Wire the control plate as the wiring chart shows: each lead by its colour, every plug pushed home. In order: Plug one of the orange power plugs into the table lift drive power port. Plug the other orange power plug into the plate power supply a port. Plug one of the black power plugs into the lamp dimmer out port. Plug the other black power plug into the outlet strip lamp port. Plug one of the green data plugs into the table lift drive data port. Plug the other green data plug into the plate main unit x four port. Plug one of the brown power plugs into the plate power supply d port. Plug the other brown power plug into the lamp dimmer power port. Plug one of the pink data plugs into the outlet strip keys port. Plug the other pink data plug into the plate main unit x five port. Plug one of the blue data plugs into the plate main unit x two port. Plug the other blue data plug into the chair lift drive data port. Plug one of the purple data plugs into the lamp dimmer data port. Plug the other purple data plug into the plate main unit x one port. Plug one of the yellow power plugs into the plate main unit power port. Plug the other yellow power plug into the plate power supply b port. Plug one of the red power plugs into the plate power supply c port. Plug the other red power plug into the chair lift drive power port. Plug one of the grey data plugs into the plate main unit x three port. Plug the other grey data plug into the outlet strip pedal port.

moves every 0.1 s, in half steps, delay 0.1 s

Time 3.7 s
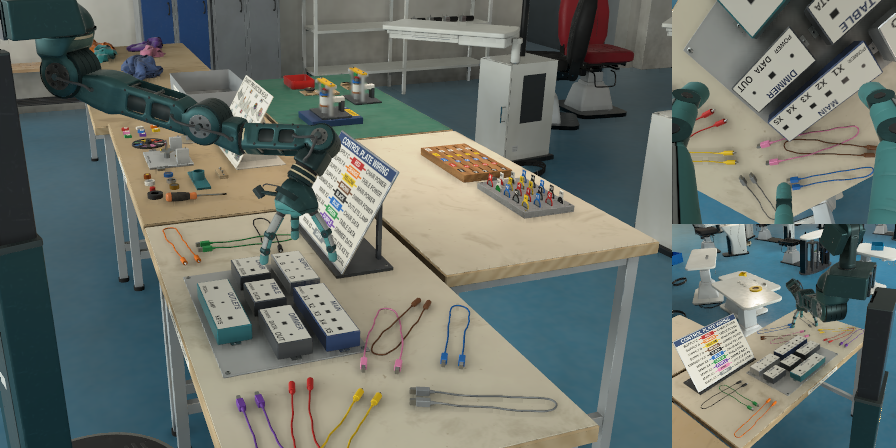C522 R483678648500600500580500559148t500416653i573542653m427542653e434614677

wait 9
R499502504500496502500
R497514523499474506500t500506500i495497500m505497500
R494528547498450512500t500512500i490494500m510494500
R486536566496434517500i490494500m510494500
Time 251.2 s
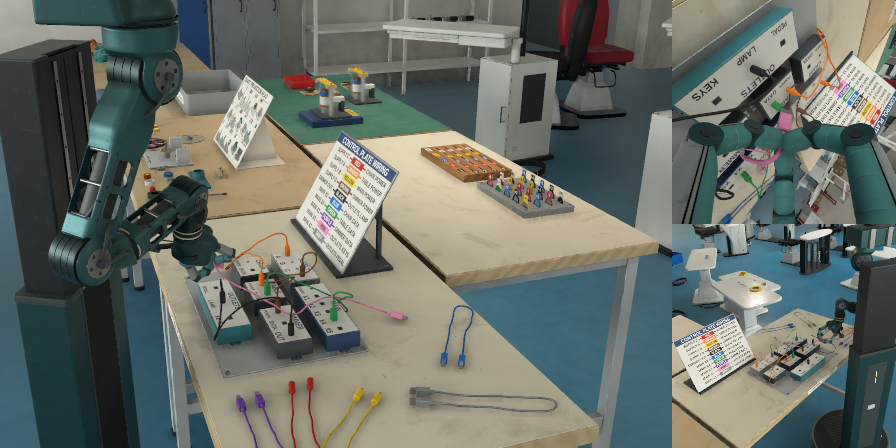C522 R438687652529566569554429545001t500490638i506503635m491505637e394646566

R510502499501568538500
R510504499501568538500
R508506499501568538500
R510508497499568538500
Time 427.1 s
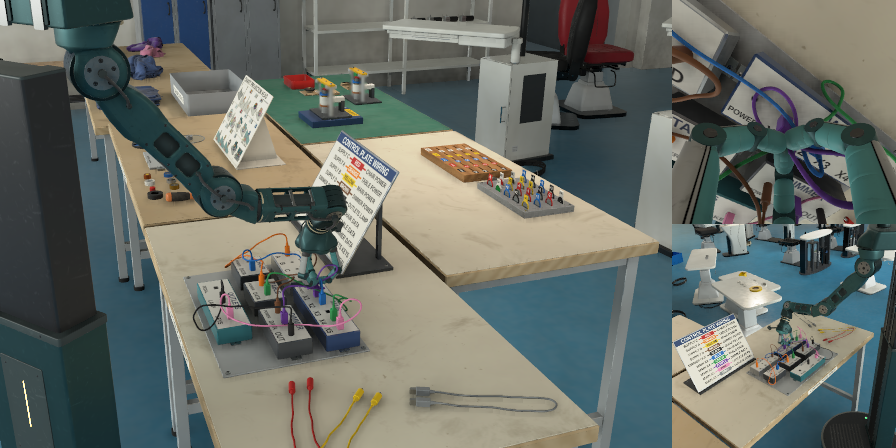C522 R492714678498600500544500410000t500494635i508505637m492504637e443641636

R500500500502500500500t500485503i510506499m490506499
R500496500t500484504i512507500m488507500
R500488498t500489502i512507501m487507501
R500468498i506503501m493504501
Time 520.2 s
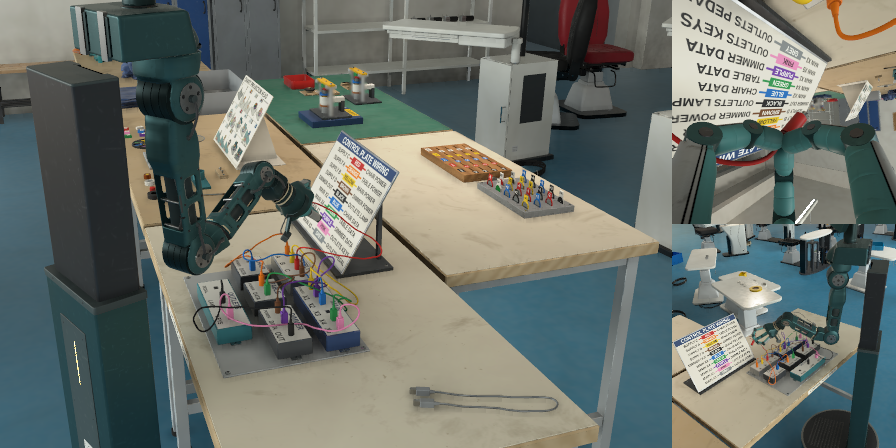C522 R483685735520547586423453544001t500490636i506503634m491505636e426676641

R436526538456436471500
R438530536458436471500
R440534532458436471500
R441536528458438471500
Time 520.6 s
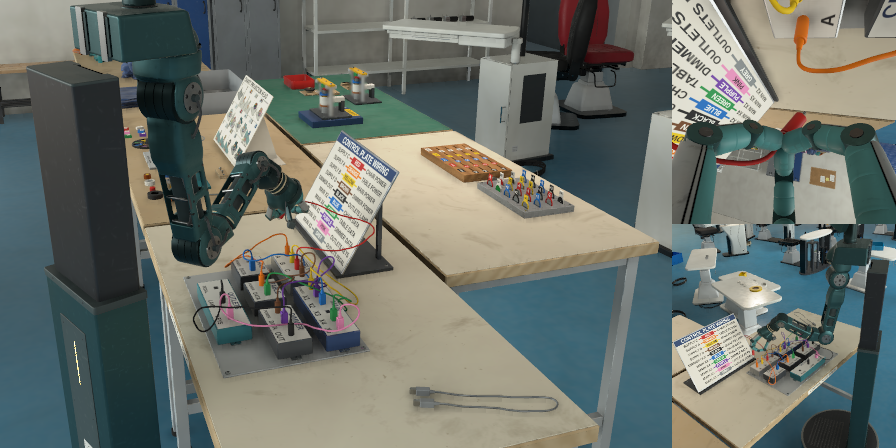C522 R469691743497570571403482513001t500490636i506503634m491505636e429675650

R442540521456438471500
R444544517456436471500
R447548513456436471500
R450550506458438471500
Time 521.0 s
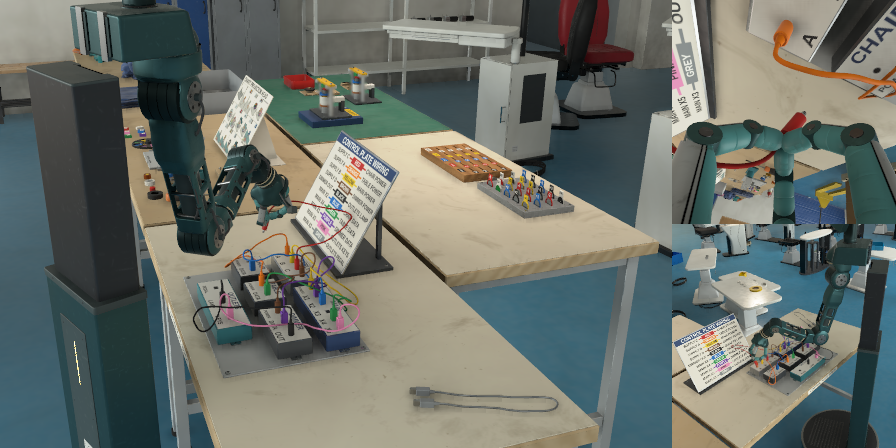C522 R457701747488590541404500471001t500490636i506503634m491505636e429673659

R454552500458438473500
R457554497459442477500
R471548496470458484500
R487538494485476490500t500506496i495497497m508495494
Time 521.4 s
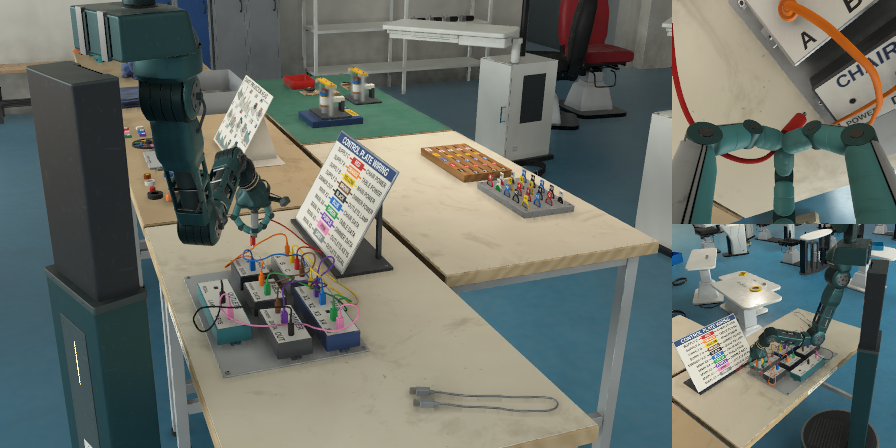C522 R447712746496600507427502432001t500490636i506503634m491505636e427671667

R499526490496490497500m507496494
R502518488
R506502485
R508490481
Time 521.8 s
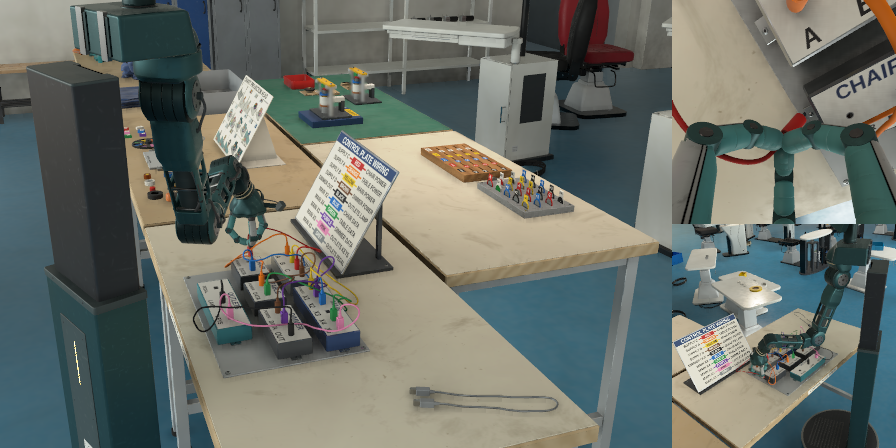C522 R446718745500600500435500424001t500490636i506503634m491505636e426671667

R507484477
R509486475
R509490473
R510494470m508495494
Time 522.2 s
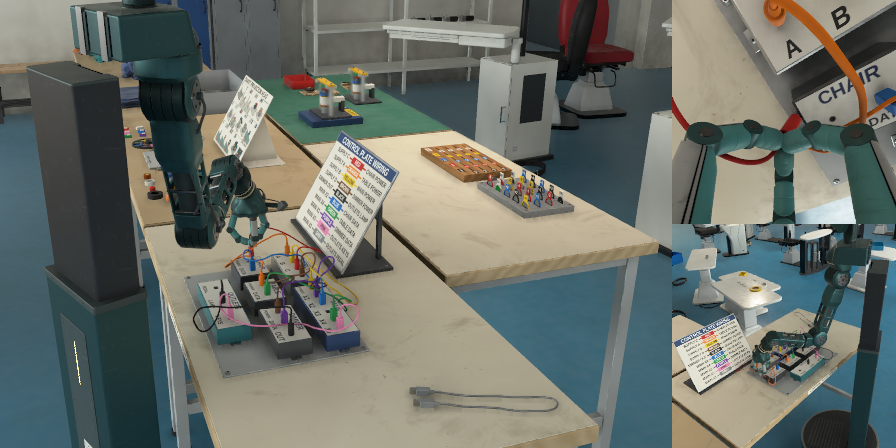C522 R447716740500600500435500424001t500490636i505503634m491505636e427672663

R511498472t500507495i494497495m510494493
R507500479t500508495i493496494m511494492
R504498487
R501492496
